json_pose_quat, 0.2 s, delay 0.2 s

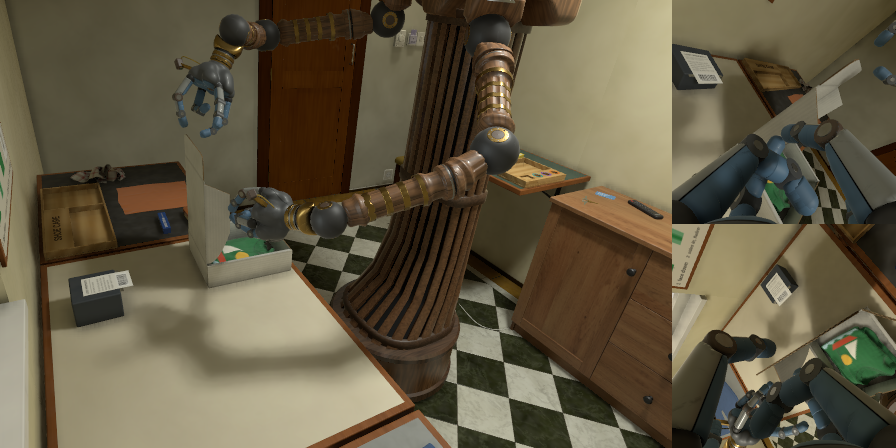R 868 11 1202, 49 24 -83, -86 2 -51, 37, tips 0 -26 177, -26 0 114, 0 30 179, -140 0 161. L 837 234 1046, 46 -85 -26, 12 -23 97, 2, tips 0 9 176, -26 0 113, 0 -12 179, -139 0 161. Base. Camera 1173 1208 1568, -49 -74 -47, -86 51 9
{"right": {"position": [0.868, 0.011, 1.202], "rotation": [0.271, -0.693, 0.661, -0.099], "gripper": 0.037, "thumb": [0.000, -0.026, 0.177], "index": [-0.026, 0.000, 0.114], "middle": [0.000, 0.030, 0.179], "ring": [-0.140, 0.000, 0.161]}, "left": {"position": [0.837, 0.234, 1.046], "rotation": [0.591, 0.769, 0.195, 0.149], "gripper": 0.002, "thumb": [0.000, 0.009, 0.176], "index": [-0.026, 0.000, 0.113], "middle": [0.000, -0.012, 0.179], "ring": [-0.139, 0.000, 0.161]}, "base": [0.000, 0.000, 0.000]}

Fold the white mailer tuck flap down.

{"right": {"position": [0.871, 0.012, 1.181], "thumb": [0.000, -0.027, 0.177], "index": [-0.025, 0.000, 0.114], "ring": [-0.139, 0.000, 0.161]}, "left": {"position": [0.837, 0.234, 1.045], "thumb": [0.000, 0.009, 0.177], "ring": [-0.140, 0.000, 0.160]}}
